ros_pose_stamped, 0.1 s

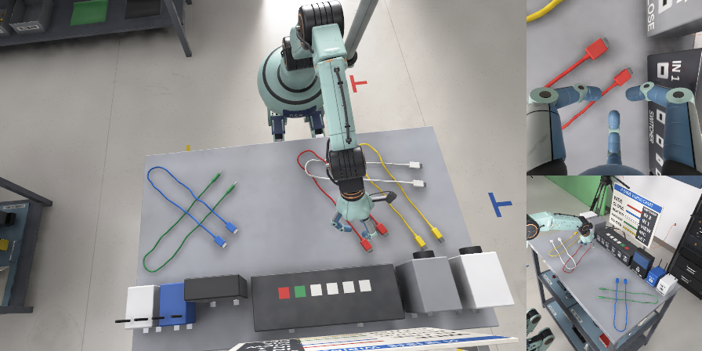R 645 66 44, 43 20 -88, 75 -62 23, 37, tips 0 -28 133, 23 13 133, -23 13 133. Base. Camera 832 -162 948, -39 -2 -92, 10 99 -7
pose: {position: {x: 0.6453, y: 0.0661, z: 0.0437}, orientation: {x: 0.865, y: 0.438, z: 0.244, w: 0.010}}
gripper: {position: 0.0374}
thumb: {thumb_x: 0.0000, thumb_y: -0.0277, thumb_z: 0.1332}
index: {index_x: 0.0227, index_y: 0.0130, index_z: 0.1329}
middle: {middle_x: -0.0228, middle_y: 0.0130, middle_z: 0.1329}
base: {forward: 0.0000, left: 0.0000, turn_left: 0.000}

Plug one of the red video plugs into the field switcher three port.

pose: {position: {x: 0.6508, y: 0.0682, z: 0.0272}, orientation: {x: 0.851, y: 0.446, z: 0.278, w: 0.009}}
gripper: {position: 0.0310}
thumb: {thumb_x: 0.0000, thumb_y: -0.0237, thumb_z: 0.1332}
index: {index_x: 0.0202, index_y: 0.0116, index_z: 0.1331}
middle: {middle_x: -0.0202, middle_y: 0.0116, middle_z: 0.1331}
